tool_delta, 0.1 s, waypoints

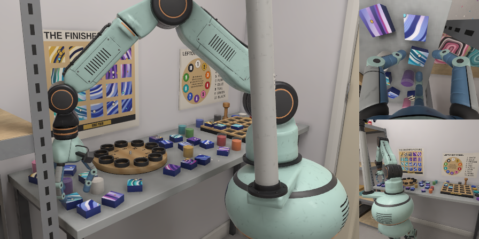R -281 401 774, 1 100 0, -92 1 -39, 62, tips 0 -39 147, 34 20 146, -34 19 147. Base. Camera 1297, 1 25 97, 100 -2 0

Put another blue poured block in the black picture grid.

R501501508500500500500i499500500m500500500 B500500500
